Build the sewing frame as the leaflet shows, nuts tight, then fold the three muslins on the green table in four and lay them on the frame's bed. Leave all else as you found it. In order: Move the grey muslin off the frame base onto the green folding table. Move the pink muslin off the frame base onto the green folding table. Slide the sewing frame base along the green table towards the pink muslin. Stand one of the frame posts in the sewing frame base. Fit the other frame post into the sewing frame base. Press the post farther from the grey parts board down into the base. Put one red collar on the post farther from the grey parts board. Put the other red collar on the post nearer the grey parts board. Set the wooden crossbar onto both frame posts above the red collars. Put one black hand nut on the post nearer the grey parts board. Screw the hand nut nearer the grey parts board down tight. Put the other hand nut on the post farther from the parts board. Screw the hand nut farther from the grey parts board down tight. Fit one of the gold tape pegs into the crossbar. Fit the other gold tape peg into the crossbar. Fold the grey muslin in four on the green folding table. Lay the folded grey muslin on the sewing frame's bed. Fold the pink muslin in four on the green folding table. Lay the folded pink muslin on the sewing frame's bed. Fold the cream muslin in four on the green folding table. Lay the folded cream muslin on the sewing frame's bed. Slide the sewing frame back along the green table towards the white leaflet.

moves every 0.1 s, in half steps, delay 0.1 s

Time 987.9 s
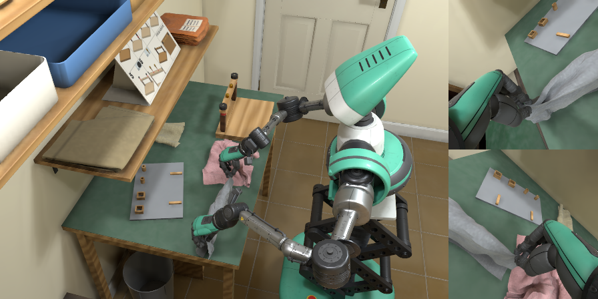C543 R506797540498600501403498526000t516534624i524545624m505545624r487547621l473549609e570769606 L484801468498600500596502474000t515466624i523453624m504452626r488453622l472451610e568737401

R524510495e504504506 L498508500
R522516495e504504506 L498508500
R520520495 L500508500
R516522495 L500506500
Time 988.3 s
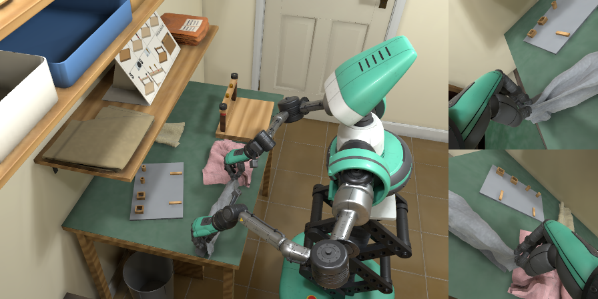C543 R511799539498600501403498526000t516534624i524545624m505545624r487547621l473549609e572770607 L484803468498600500596502474000t515466624i523453624m504452626r488453622l472451610e568737401

R512518497 L500504500
R506510498 L500502500
hold
R500500500
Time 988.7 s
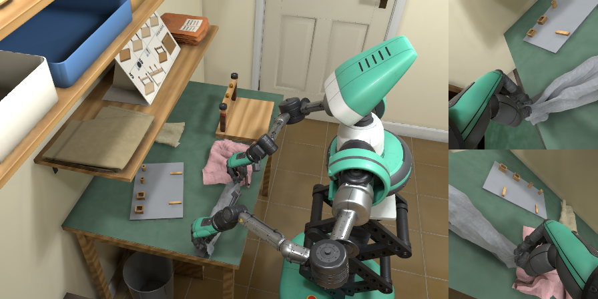C543 R512803538498600501403498526000t516534624i524545624m505545624r487547621l473549609e573772607 L484804468498600500596502474000t515466624i523453624m504452626r488453622l472451610e567737402

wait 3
R498504502 L498504500
R494510502 L494508502
R490516503 L488514503
R486518503 L486518503e482498509
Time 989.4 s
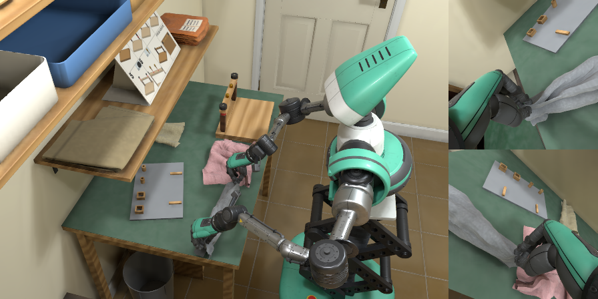C543 R512804538498600501403498526000t516534624i524545624m505545624r487547621l473549609e573772607 L483804468498600500596502474000t515466624i523453624m504452626r488453622l472451610e567738402

R482518505 L484520505m501507497
R482518505 L482516505
R480518505 L482516505t502481493
R480516505 L480514505
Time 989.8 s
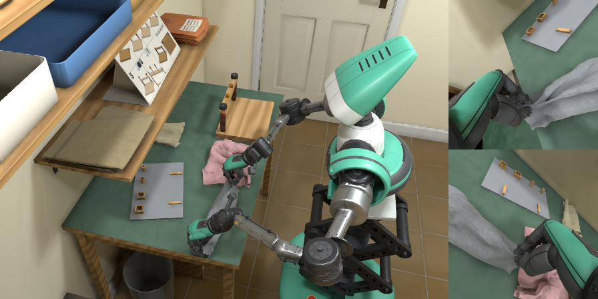C543 R509808539498600501403498526000t516534624i524545624m505545624r487547621l473549609e573773607 L480808469498600500596502474000t515466624i523453624m504452626r488453622l472451610e563738404

R480516505498500500500 L478514505
R480516505 L478514505
R478514505 L478514505
R476512505 L478512505
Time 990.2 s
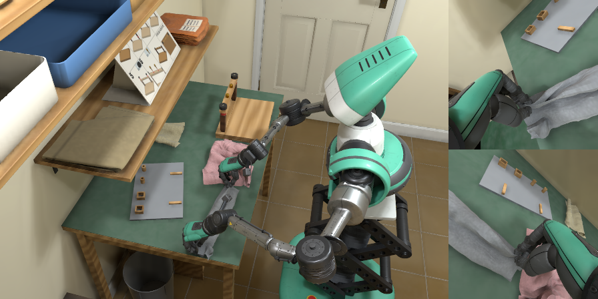C543 R504811540498600500403498526000t516534624i524545624m505545624r487547621l473549609e574774606 L476812470498600500596502474000t515466624i523453624m504452626r488453622l472451610e559739406

R476512505 L478512505
R476510505 L478510507
R480508505 L480508507
R486504503 L486504503
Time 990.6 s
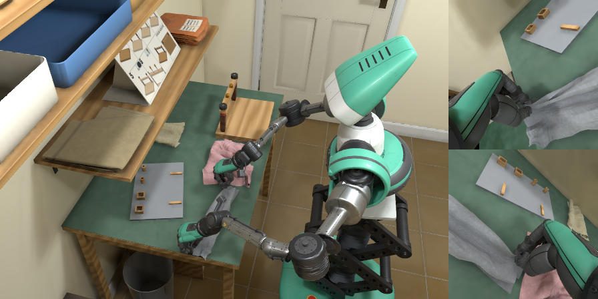C543 R499814541498600500403498526000t516534624i523545624m505545624r487547621l473549609e573774605 L471814472498600500596502474000t515466624i523454624m504452626r488453622l472451610e555740409

R492502500 L492502500
L498500500
hold
hold
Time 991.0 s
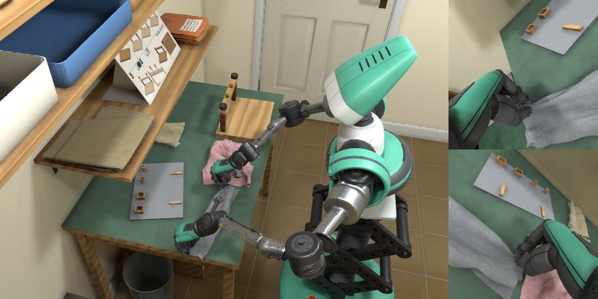C543 R497815542498600500403498526000t516534624i523545624m505545624r487547621l473549609e572774605 L469815472498600500596502474000t515466624i523454624m504452626r488453622l472451610e554741410

R500502500i496492496r500501500 L496502500i497510495m500506496
R500506500t501510497i497498499m499505500r499507501l498506501 L494504502t501489496i498502498m500499498r499494501l499494501
R498508500t500496500i499515502m499514501r499516501l498518501 L492506504t500503500i499487502m499488501r499483501l498485501
R498506502t500487500i500526502m499525502r499526502l498523500 L492504504t500513501i498474502m500478501r499475500l499477500
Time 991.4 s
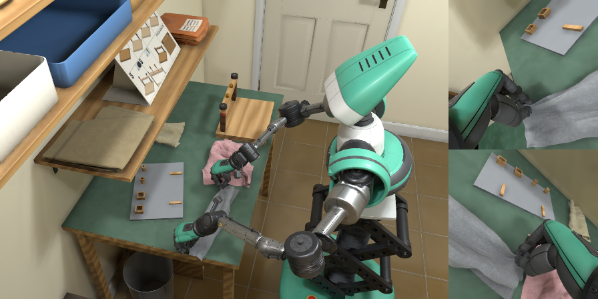C543 R497815542498600500403498526000t514534624i521546624m505547624r487550622l472552610e573774604 L468816473498600501596502474000t515465623i524453625m504450626r487450622l471448610e553741411

Rt501484501i500525501m500525501r500518500l501519499 L494502502t500517501i499477501m500477499r500480499l501479499
Ri500518499r501509499 Lt500513501i498482500r501489499
Ri500507499r501505498l502506499 Li499493499m500493499r501495499l502494499
Rt500499500r501504499 Lt500501500
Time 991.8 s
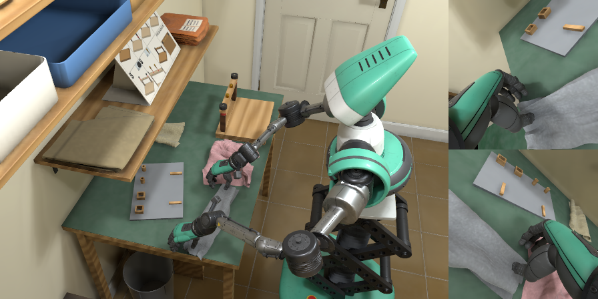C543 R497816542498600500403498526038t515520624i521573625m504573625r487571622l472574609e573774604 L467816473498600501596502474038t515480624i521427626m504426625r487427622l472425609e552741412

R500500500
hold
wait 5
R500488500t500494500i500506500m500505500r500505500l500505500e494490502 L498490500t500506500i500494500m500495500r500495500l500494500
R500478500t500489500i500511500m500511500r500511500l500511500 L498478500t500511500i500489500m500489500r500489500l500488500
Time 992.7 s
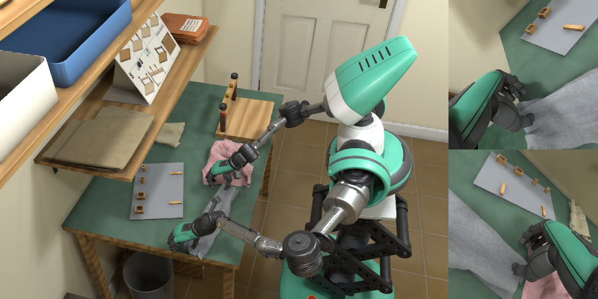C543 R497816542498600500403498526039t515520624i521574625m504574625r488575621l473576609e573774604 L467816473498600500596502474039t515480624i521426625m504426625r488425621l473424609e552741412

R500468502t500484500i500516500m500516500r500516500l500512500 L498466500t500516500i500484500m500485500r500484500l501488500
R500464502m500512500r500512500l500508500 L498462500l501492499
R500462502 L496462500
R500462500l500503499 L496462500l499497499
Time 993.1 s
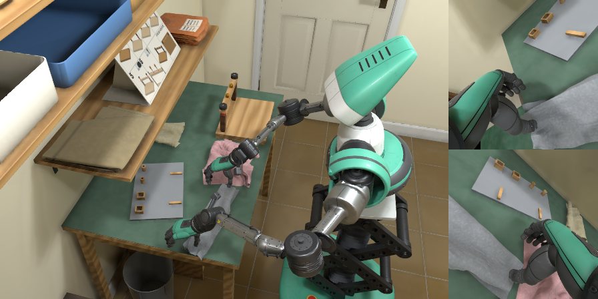C543 R497811542498600500403498526068t515505624i521589625m504589626r488590622l472589609e571772605 L467810473498600500596502474068t515495624i521411625m504412626r488410621l473410609e553740411

R500462500 L496462500m500499500
R498460502 L496460500
R500466502 L496466500l500498499
R500474500 L498472500e502486498
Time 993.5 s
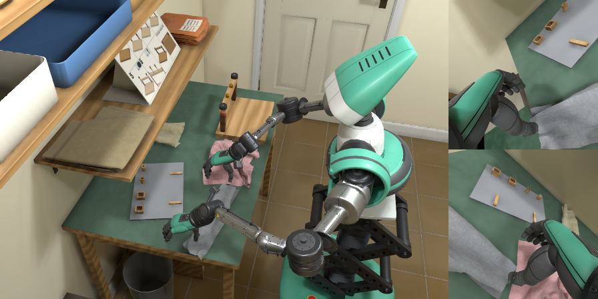C543 R497803542498600500404498526073t515503624i521591625m504591626r488591621l473590609e570769605 L466803473498600500596502474073t515497624i521409625m504410625r488409621l472408608e554738410

R500484500 L500484500
hold
L500500500
hold
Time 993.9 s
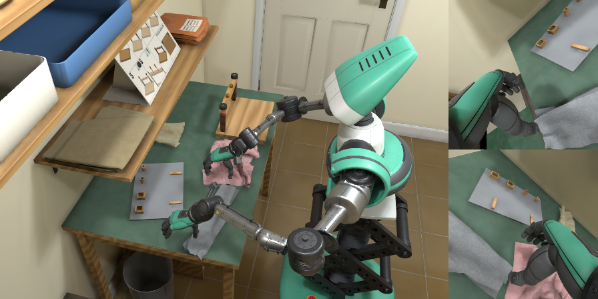C543 R497799542498600500403498526073t515503624i521591625m504591626r488591621l473590609e569768605 L465799473498600500596502474073t515497624i521409625m504409625r488409621l473410609e554736410

hold
hold
hold
R500500502
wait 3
R508500498502500502500t500507500i500493500m500495500r500494500l500495500 L504502500
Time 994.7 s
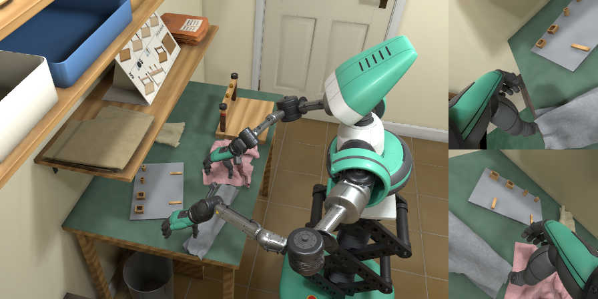C543 R496799543498600500403498526073t515503624i521591625m504591626r488591621l473590609e569768605 L465799473498600500596502474073t515497624i521409625m504409625r488409621l473410609e554736410

R516502493t500512500i500487500m500489500r500489500l500490500 L510504497500500502500
R526504491500500504500t500513500m500488500r500488500e504502508 L516508495502498506500
R531504488500500506500t500505500i500495500m500495500r500495500 L518512493502498508500
R535506486502500508500t500503500i500497500m500496500r500496500 L520516493502500508500
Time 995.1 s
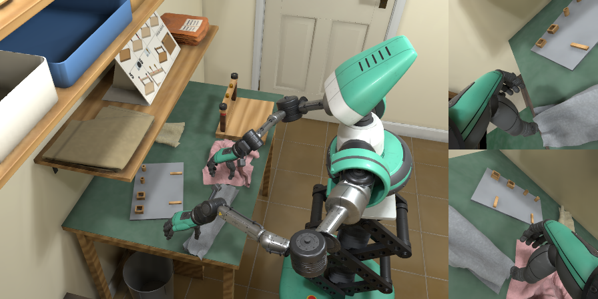C543 R500800541496600501404496526050t515514624i521579625m504580626r488580622l473580609e570769606 L467800472496600501597505474073t515497624i521409625m504409625r488409621l473410609e555737409

R533510486502500508500m500499499 L520516495502502508500
R531514488502500508500t500508499i500495500m500497499 L518518493502500508500
R529514488502500506500t500501500i499500500m500499500 L518518495502500508500
R525514489502500506500t500507499i500496500m500497500 L516518495502500508500
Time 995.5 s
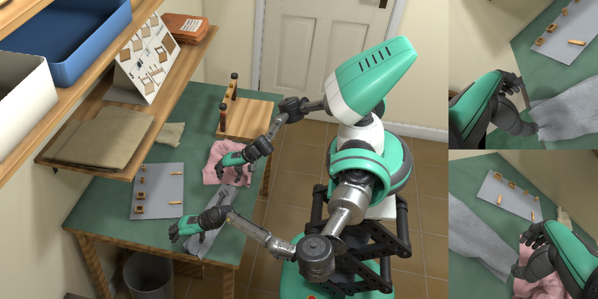C543 R506802539490599502404490526043t515518624i521575625m504578625r488578622l473580609e572771607 L471804471490599503596511474073t515497624i521409625m504409625r488409621l473410609e559738406

R522516491502500508500t500497500i500502500m500500501 L514518497502500506500
R518518493502500508500 L510518497502500506500
R514518495500500506500m500501500 L506518498500500508500
R510520495500500506500 L506520500500500508500
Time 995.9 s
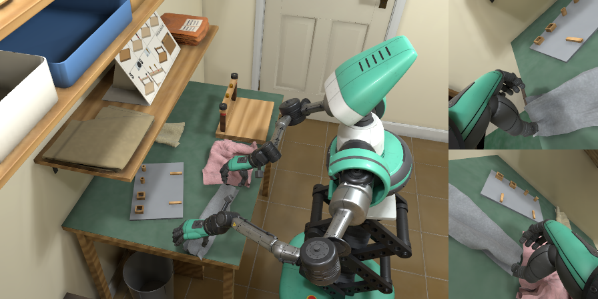C543 R510805537485599504405484526045t515517624i521577625m504577626r488578622l473580609e574773607 L473808470485599504595516474073t515497624i521409625m504409625r488409621l473410609e562739404

R508522496 L504520500502500506500
R504526498502500504500 L504522500502500506500
R504528500 L502522498502500506500
R504530500500500502500e504504502 L502522500502500506500
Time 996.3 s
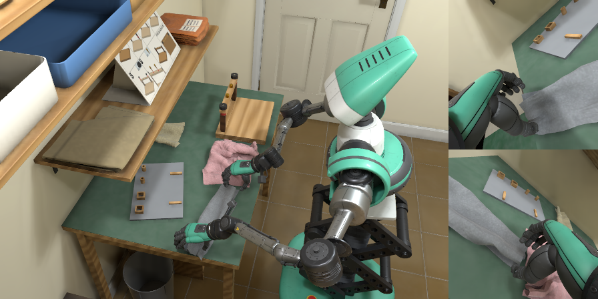C543 R512810536482598505405481526046t515516624i521577625m504577625r488578622l473580609e575776607 L474812470480598505595521475073t515497624i521409625m504409625r488409621l473410609e563740404

R502530498500500502500 L502520500
R500524500 L502518500500500504500
R502518500500500502500 L502512500
L502506500500500502500
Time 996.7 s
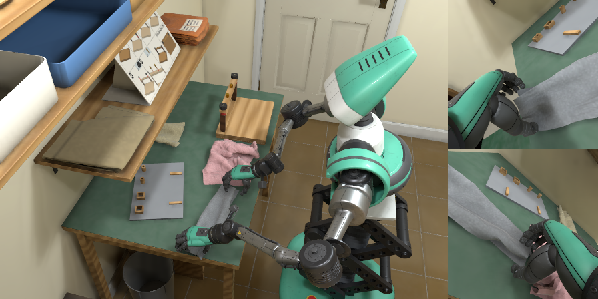C543 R512816536481598505405480526046t515516624i521577625m504577625r488578622l473580609e576777607 L474816470477597506594524475073t515498624i521409625m504409625r488409621l473410609e563741404

R500504500
hold
hold
hold
Lt501501500
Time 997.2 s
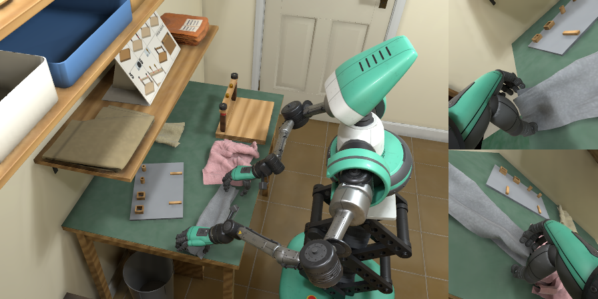C543 R512817536480598505406479526046t515516624i521577625m504577625r488578622l473580609e577777607 L474816470477597506594524475072t514497624i521409625m504409625r488409621l473410609e563741404

R498498500t500505500i500496500m500495500r500495500l500494500
R498494500 Lt502501501
Ri500495500m500495500r500495500l500494500
Rt500503500i500496500m500495500r500495500l500494500
Rt500503500i500496500m500495500r500495500l500495500
